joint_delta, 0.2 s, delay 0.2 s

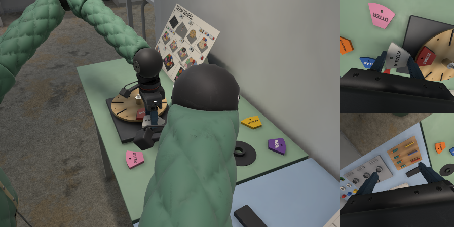R joints 119 59 -91 119 -65 103 -110, 598 -267 287, 0 0 -100, 11 99 0, 110. L joints 125 52 -120 126 106 -77 71, 612 210 99, 0 0 -100, -7 100 0, 56. Torso joints 489. Base. Camera 474 -559 706, 20 77 -60, 97 -26 -1

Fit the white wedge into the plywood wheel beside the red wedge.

R499500500500499500500500 L524560453449493476750490 B500500500
